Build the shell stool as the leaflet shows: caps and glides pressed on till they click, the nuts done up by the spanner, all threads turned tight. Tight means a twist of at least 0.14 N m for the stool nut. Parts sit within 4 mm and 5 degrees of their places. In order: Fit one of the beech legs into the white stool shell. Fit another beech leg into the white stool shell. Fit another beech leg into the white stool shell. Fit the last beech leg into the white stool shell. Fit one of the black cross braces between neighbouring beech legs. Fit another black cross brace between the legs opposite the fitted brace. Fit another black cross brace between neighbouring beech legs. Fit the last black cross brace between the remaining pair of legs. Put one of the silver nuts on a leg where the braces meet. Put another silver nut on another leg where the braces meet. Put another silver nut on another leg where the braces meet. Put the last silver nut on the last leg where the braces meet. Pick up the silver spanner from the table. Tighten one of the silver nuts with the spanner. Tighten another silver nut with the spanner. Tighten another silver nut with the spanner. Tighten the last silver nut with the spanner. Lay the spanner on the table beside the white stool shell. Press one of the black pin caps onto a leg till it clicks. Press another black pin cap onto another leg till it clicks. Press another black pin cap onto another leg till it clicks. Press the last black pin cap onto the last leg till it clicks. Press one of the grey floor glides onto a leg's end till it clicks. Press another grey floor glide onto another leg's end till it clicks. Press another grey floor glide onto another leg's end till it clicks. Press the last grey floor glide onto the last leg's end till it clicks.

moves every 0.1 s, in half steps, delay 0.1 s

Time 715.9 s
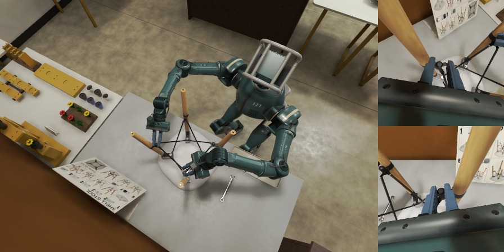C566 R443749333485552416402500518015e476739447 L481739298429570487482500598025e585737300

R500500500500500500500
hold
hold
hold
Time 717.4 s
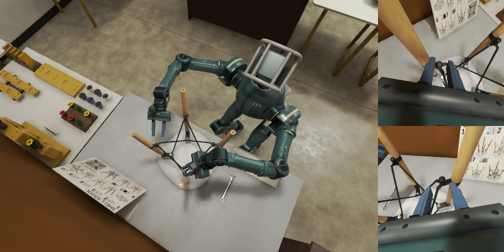C566 R447747349491554416400495507037e474742465 L481739298429569487482500598025e585737300

R531568595508474507500e507538593
R538570594510474506500
R546572591510474506500
R555570584510474506500
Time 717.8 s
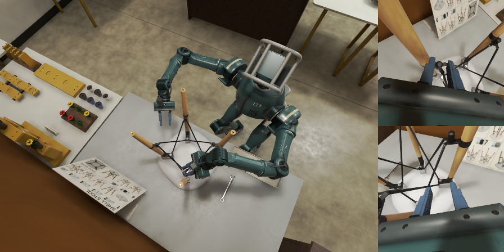C566 R455761370504559419401490488037e477750485 L481739298429569487482500598025e585737300

R567570577511474503500
R582568562510474501500
R593566546509476499500
R601560527506476499500
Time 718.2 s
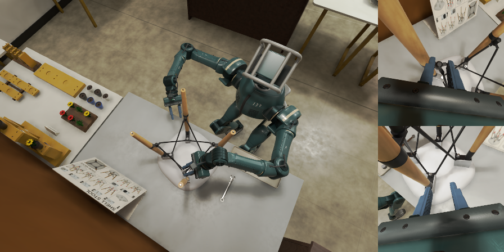C566 R471776385517564425406489469037e482756498 L481739298429569487482500598025e585737300

R606556508504476495500e507506512
R609550488501478495500
R607542469500480496500
R604538452499482494500
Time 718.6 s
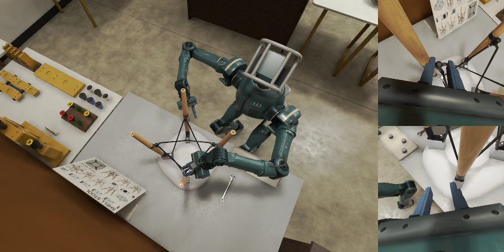C566 R495788385531565431412492453037e482758497 L481739298429569487482500598025e585737300

R599532439499482494500
R594528430497484495500e464500405
R592528427496486493500e468500401
R589526426496486493500e475504392 Le503494501
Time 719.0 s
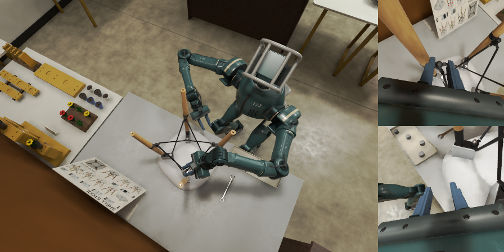C566 R516795371542562434418495442037e474758477 L481739298429570487482500598025e584737300

R588526424496486493500e483508385
R588526424496488493500e492510382
R587530427498488492500e502514383
R582528430498490492500
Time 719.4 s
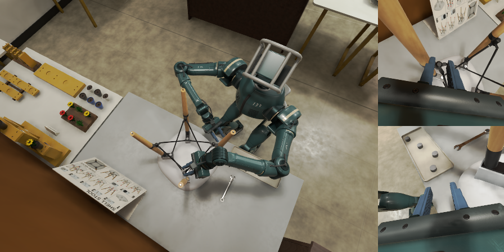C566 R536801355553558438425498434037e472761451 L481739298429569487482500598025e585736300

R576526436497492495500
R561520446498494497500
R544516461498496497500
R522510478
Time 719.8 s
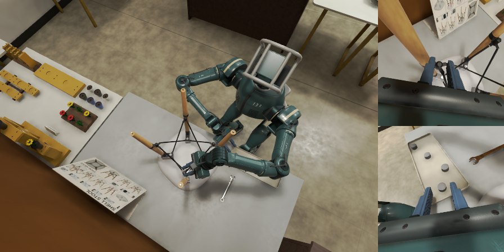C566 R552806342559555441429500429037e476764433 L481739298429569487482500598025e585736300

hold
R499500498
hold
hold
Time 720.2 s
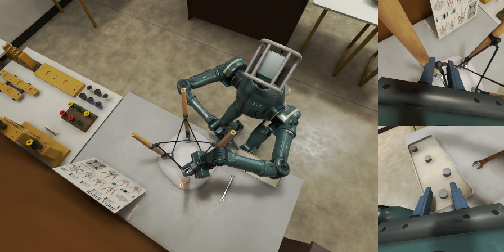C566 R554807341560554441430500429037e476765432 L481739298429569487482500598025e585736300

R503512498
R508526493
R511538491
R513542490
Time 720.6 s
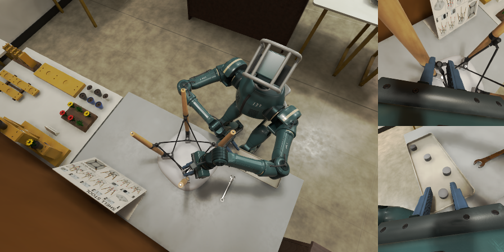C566 R555810340560554441430500429037e477767430 L481739298429569487482500598025e585736300

R509536492
R506524494e506504487
R502512496e503500494
hold
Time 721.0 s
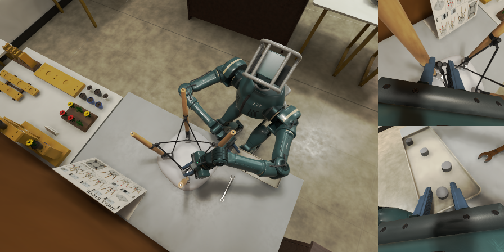C566 R557817338560554441430500429037e479770428 L481739298429569487482500598025e585736300

hold
hold
R500500500500500500462
hold
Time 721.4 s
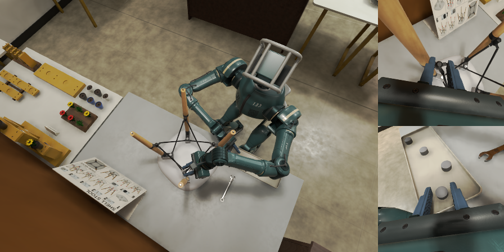C566 R557817338560554441429500429037e479770428 L481739298429569487482500598025e585736300

hold
hold
hold
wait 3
R500474500 L491482524513504511500
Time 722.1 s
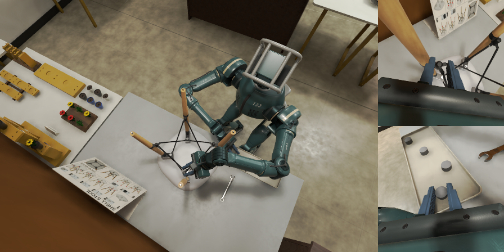C566 R557817338560554441429500429024e479770428 L481739298429569487482500598025e585736300

R498452504 L484466548525508523500
R486452520499498498500 L484458556527508526500
R474462538499498494500 L484462548525508523500
R463468556497498490500 L489478529516506512500
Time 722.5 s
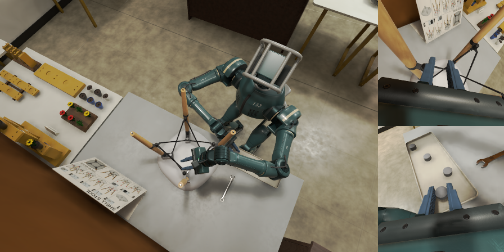C566 R555809341560553441430500429024e476766434 L478732307419559501488482598025e585739299

R459472565497498490500 L497492511505502504500
R463478560496498493500 L499498503501500502500
R473486545495498496500
R486492524
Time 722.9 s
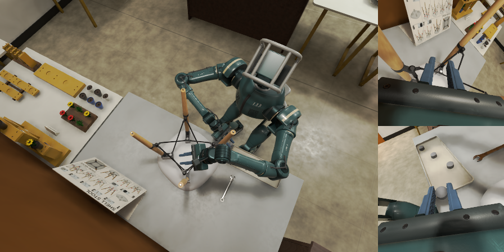C566 R547803354564548440431502428024e472770452 L477730310417556506491476597025e585739299

R497498506499500498500
hold
hold
R500500500
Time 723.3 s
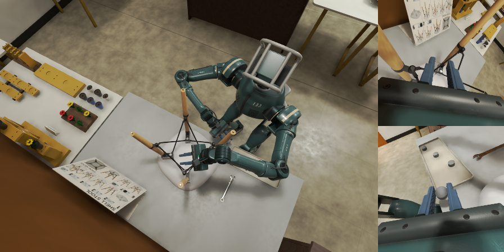C566 R546802356564547439431502428024e472771454 L477730310417556506491476597025e585739299

R500496500 L500496500
R500488500e499482498 L500488500e500486500
R500480500e499472498 L500480500e502476499
R500472500e500468500 L500472500e502470499
R500464500e500464500 L500464500e500464500
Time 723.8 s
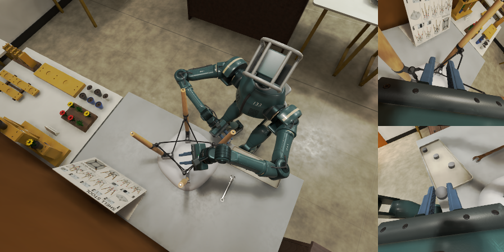C566 R546799356564547440431502428024e472765454 L477726310417556506491476597025e585734299

R500458500e500458500 L500456500e498458501
R500450500e500454500 L500450500e498454501
R500444500e500450500 L500446500e498450504
R500452500e500454500 L500452500e499454503
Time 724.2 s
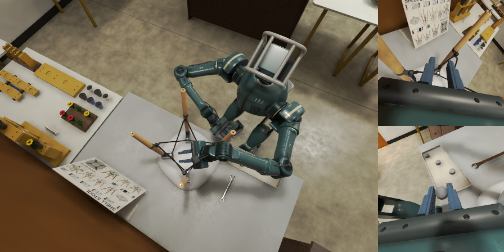C566 R546789356564547439431502428024e472755453 L477716310417556506491476597025e585724299

R500460500e500460500 L500458500e500460500
R500462500e500460500 L500462500e500460500
R500462500e500462500 L500464500e500462500
R500464500e500464500 L500464500e500464500
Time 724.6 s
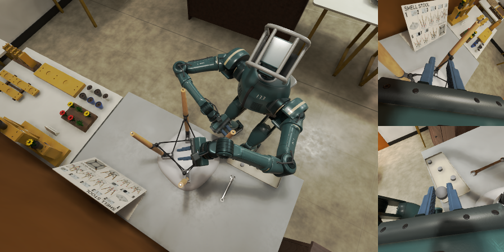C566 R546779356564547440431502428024e472746453 L477706310417556506491476597025e585715299

R500464500e500464500 L500464500e500464500
R500464500e500464500 L500464500e500464500
R500464500e500464500 L500464500e500464500
R500466500e500464500 L500466500e501466497
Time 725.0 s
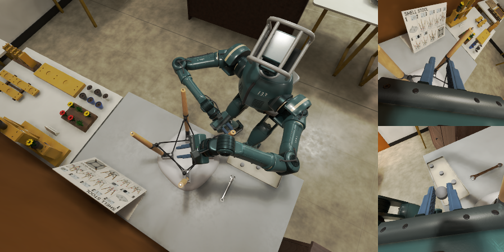C566 R546771356564547440431502428024e472738453 L477698310417556506491476597025e585707299

R500462500e500462500 L500462500e502462499
R500460500e500460500 L500460500e500460500
R500458500e500460500 L500458500e500460500
R500456500e500458500 L500456500e500458500
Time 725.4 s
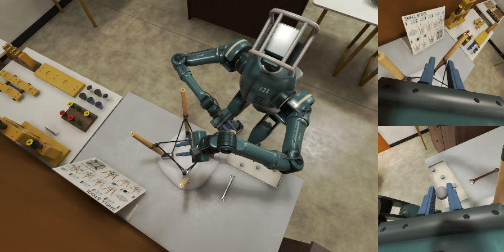C566 R546763356564547440431502428024e472729454 L477690310417556506491476597025e585699299

R500460500e500458500 L500460500e502458499
R500460500e500458500 L500460500e502458499
R500460500e500458500 L500460500e500458500
R500458500e500460500 L500458500e500460500
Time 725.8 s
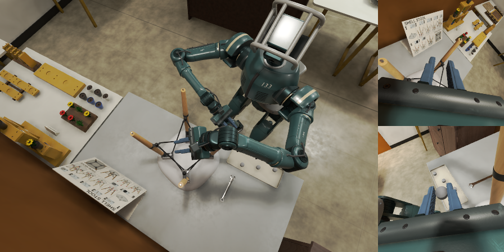C566 R546753356564547439431502428024e472720454 L477681310417556506491476597025e585689299

R500460500e500460500 L500460500e500460500
R500460500e500458500 L500458500e500458500
R500458500e500458500 L500458500e500458500
R500460500e500460500 L500460500e500460500
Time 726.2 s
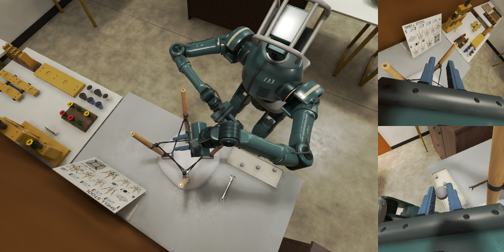C566 R546744356564547439431502428024e472711454 L477671310417556506491476597025e585680299

R500460500e500460500 L500460500e500460500
R500460500e500460500 L500460500e500460500
R500460500e500460500 L500460500e500460500
R500466500e500464500 L500466500e502464499
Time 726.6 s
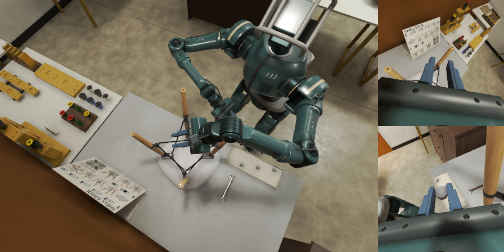C566 R546735356564547440431502428024e472702454 L477662310417556506491476597025e585671299

R500472500e500468500 L500472500e502468496
R500480500e500476500 L500482500e502476496
R500490500 L500490500
hold
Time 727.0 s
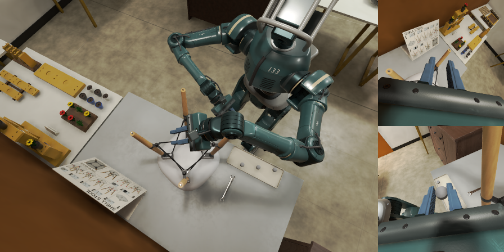C566 R546730356564547440431502428024e472697454 L477657310417556506491476597025e586666299

hold
hold
hold
L500498500
R488496495500506500500
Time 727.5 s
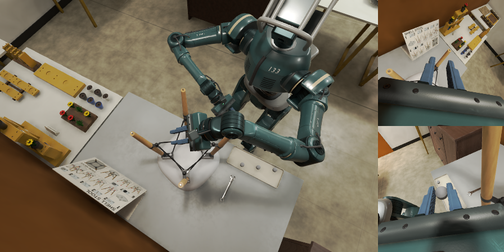C566 R546730356564547440431502428024e472697454 L477657310417556506491476597025e585666299

R464492486503516501500
R436486477504526502500
R410480468505534504500
R394476464506542503500
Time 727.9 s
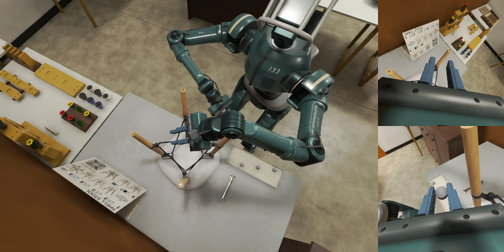C566 R535728352555549432421503439024e472691457 L477657310417556506491476597025e585666299

R387474464505544501500
R384472467505546501500
R382472471505546501500e502462508
R381470474505546501500e502470503
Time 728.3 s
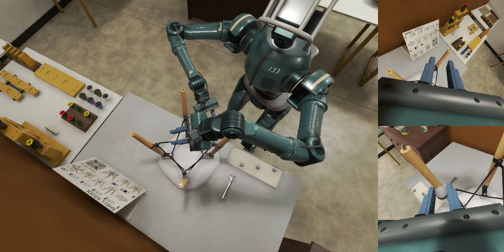C566 R511722345529553420405504468024e472682460 L477657310417556506491476597025e585666299

R380470476505548501500e502480499
R381470478504548502500e502482492
R382470483503548501500e503482489
R381468485503550501500e503484485
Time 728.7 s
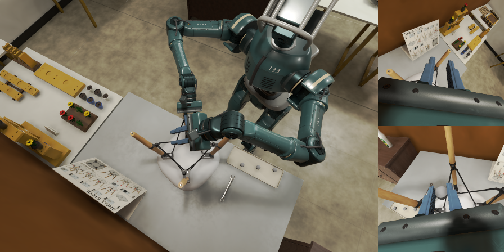C566 R484716340499556417400503504024e472678459 L477657310417556506491476597025e585666299

R381470490501552502500e502486480
R381468494500552504500
R382468499500552504500
R384466502499554503500
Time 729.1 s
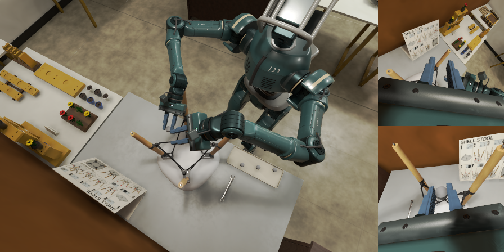C566 R458709338467557425409501541024e473675453 L477657310417556506491476597025e585666299

R392468504498552504500
R407472507498546504500e509482463
R426476508499536503500
R451484507499524503500
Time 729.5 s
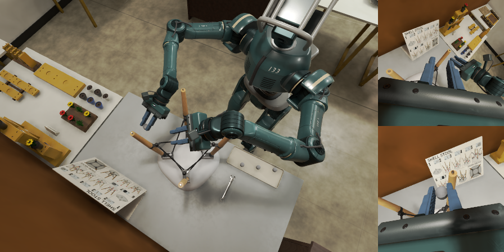C566 R435702339440555441430500571024e474672445 L477657310417556506491476597025e585666299

R479494503499512503500
hold
hold
hold
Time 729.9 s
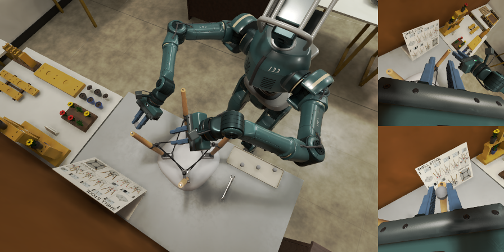C566 R430701340435554446436499577024e475672444 L477657310417556506491476597025e585666299

R500500500
R496500498
R489502493
R482506485502500499500
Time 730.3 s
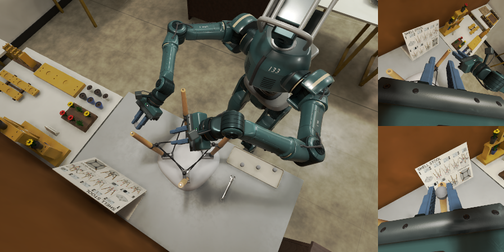C566 R429701339435554446436499577024e475672443 L477657310417556506491476597025e585666299

R475510477
R474512475502498499500
R475514477
R481514483
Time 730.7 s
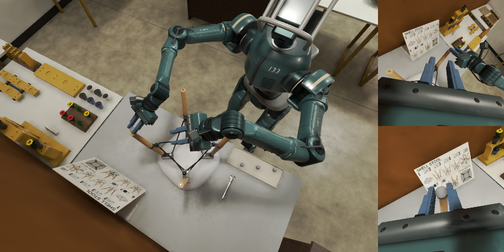C566 R424704334436555447435499576024e476674437 L477657310417556506491476597025e585666299

R492514493
R497514499
R500510500
R500508500
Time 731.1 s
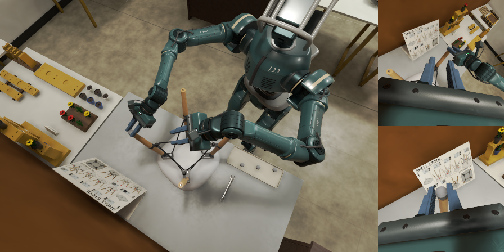C566 R423706333436555446435499576024e476676435 L477657310417556506491476597025e585666299

R500512500
R500512500
hold
hold
